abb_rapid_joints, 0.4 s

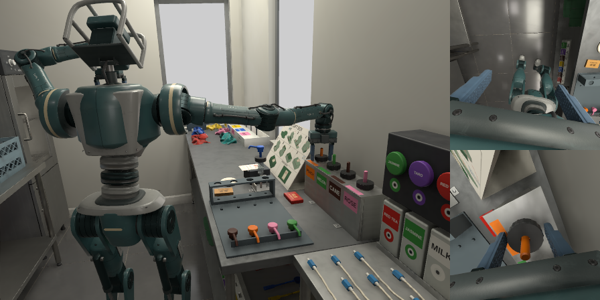R joints 35 77 -19 32 71 -90 -54, 277 -777 184, 0 1 -100, 3 -100 -1, 64. L joints 142 41 -102 112 134 -97 70, 322 144 487, 0 0 -100, 0 -100 0, 110. Torso joints 476. Base. Camera -968 -473 595, 96 9 -28, 8 -100 -5
T_ROB_R: MoveAbsJ [35.0,77.1,-18.8,31.6,70.6,-90.1,-54.1], vmax, fine, tool0;
T_ROB_R: g_MoveTo 64.2;
T_ROB_L: MoveAbsJ [142.0,40.8,-102.1,111.8,134.3,-97.2,69.7], vmax, fine, tool0;
T_ROB_L: g_MoveTo 110.0;
Set_torso [476.4];
Set_base [0.0,0.0,0.0];

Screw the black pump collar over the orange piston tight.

T_ROB_R: MoveAbsJ [35.5,77.1,-19.4,31.5,70.6,-90.2,-79.0], vmax, fine, tool0;
